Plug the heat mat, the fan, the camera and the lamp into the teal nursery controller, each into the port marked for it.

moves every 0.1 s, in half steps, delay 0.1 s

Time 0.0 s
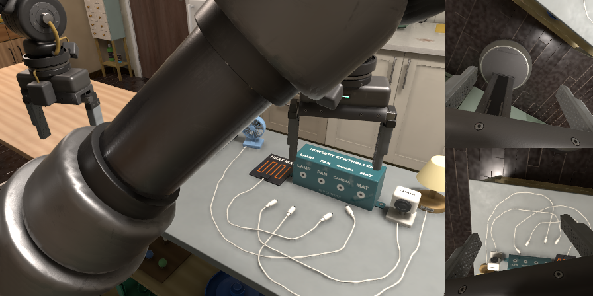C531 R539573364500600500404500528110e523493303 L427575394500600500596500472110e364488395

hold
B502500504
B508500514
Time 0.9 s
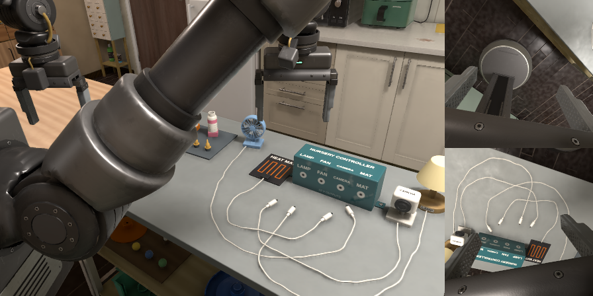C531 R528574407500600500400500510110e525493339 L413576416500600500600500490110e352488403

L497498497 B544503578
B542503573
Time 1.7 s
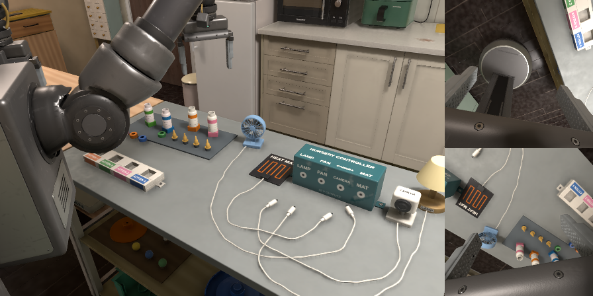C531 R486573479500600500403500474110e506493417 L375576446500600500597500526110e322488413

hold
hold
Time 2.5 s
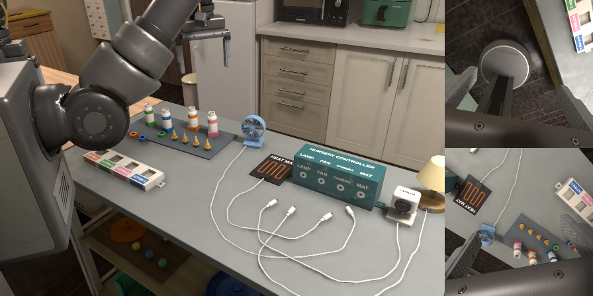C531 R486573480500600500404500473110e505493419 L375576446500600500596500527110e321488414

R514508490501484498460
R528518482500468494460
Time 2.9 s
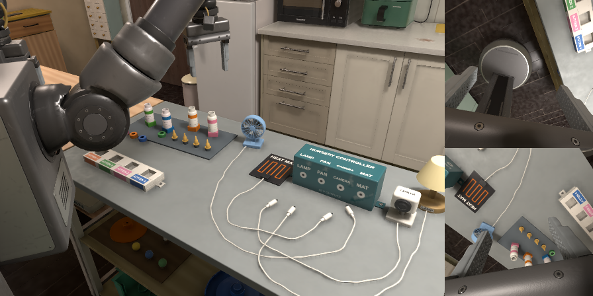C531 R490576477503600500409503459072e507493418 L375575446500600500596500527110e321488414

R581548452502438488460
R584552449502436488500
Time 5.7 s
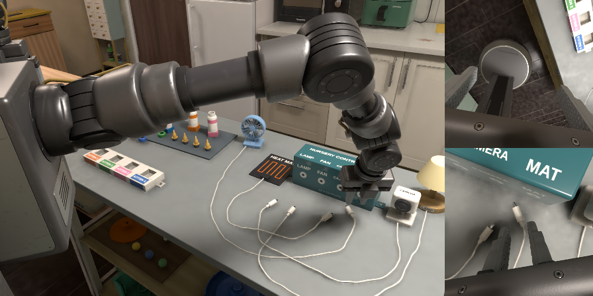C531 R580649429502594534600500495025e539538379 L375575446500600500596500527110e321488414

R499550521
R501554522
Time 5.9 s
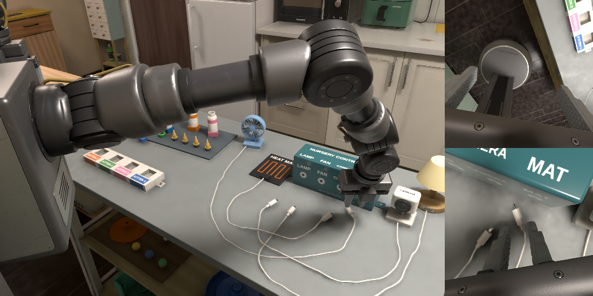C531 R579654430502594534600500495025e539541381 L375575446500600500596500527110e321488414

R500546519
R500532513
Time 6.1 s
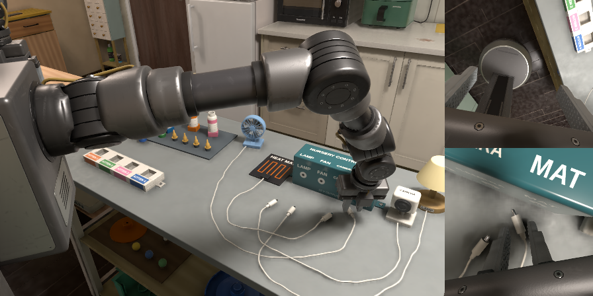C531 R580660432502594534600500495025e540545384 L375575446500600500596500527110e321488414

R501514504
hold
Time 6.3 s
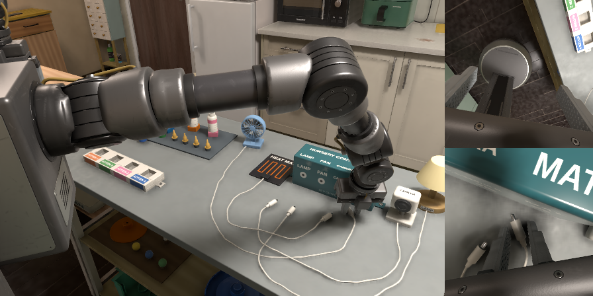C531 R580662434502594534600500495025e540548387 L375575446500600500596500527110e321488414

hold
R500500500500500500475
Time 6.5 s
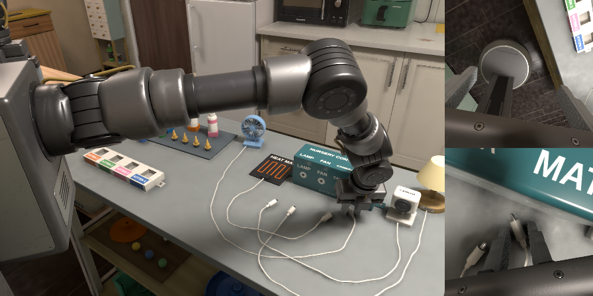C531 R580662434502594534600500495025e540549387 L375575446500600500596500527110e321488414

hold
hold
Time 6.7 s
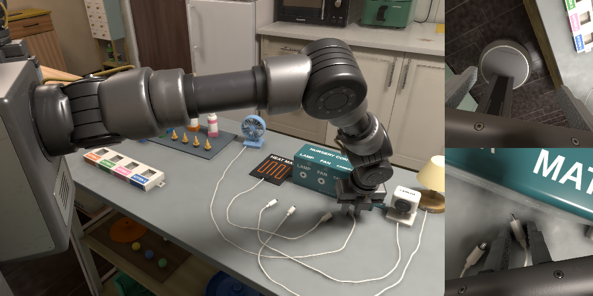C531 R580663434502594534600500495017e540549387 L375575446500600500596500527110e321488414

hold
R499498497
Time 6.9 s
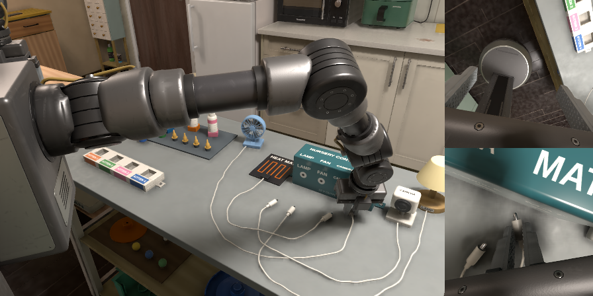C531 R580663434502594534600500495012e540549387 L375575446500600500596500527110e321488414

R502494488500506500500
R508488477500514500500e499492472
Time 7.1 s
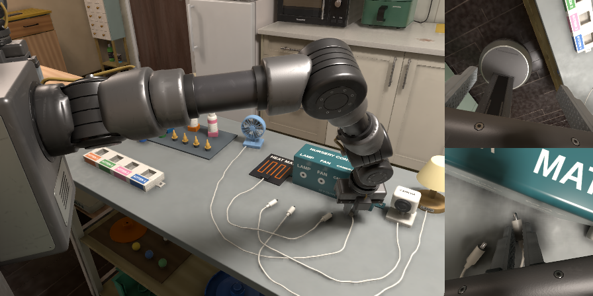C531 R580662433502594534600500495012e540549387 L375575446500600500596500527110e321488414

R514486460500522500500
R518490449500528500500
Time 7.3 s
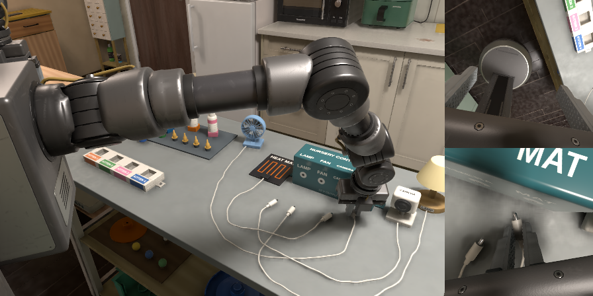C531 R581661431504594534599500489012e540548385 L375575446500600500596500527110e321488414

R520498443500530500500
R518506449500528500500
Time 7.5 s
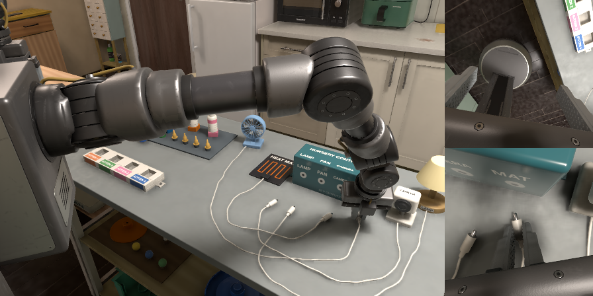C531 R583660425507594533598500479012e540547381 L375575446500600500596500527110e321488414

R513510462500524500500
R510510478500520500500
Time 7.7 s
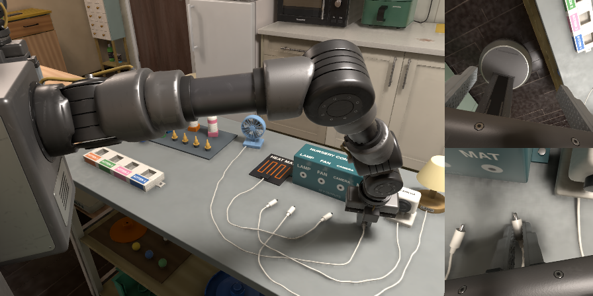C531 R585661420510594532595500469012e540547378 L375575446500600500596500527110e321488414

R504506489
R501502496
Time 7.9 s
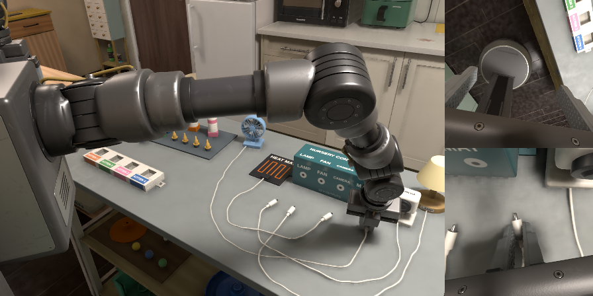C531 R586662418512594532593500463012e540548376 L375575446500600500596500527110e321488414

hold
hold
R500500500500500500512
